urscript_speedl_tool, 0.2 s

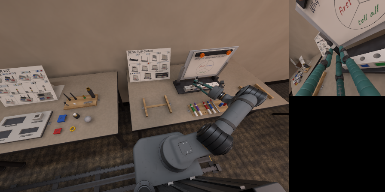R 440 602 611, -63 9 77, 78 2 63, 26. Base. Camera 733, 0 79 61, 100 0 0

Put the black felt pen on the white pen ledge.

speedl(in_tool([-0.015, 0.020, 0.034, 0.09, 0.32, -0.08]), a=5)
rq_move(222)
set_base([0.000, 0.000, 0.00])
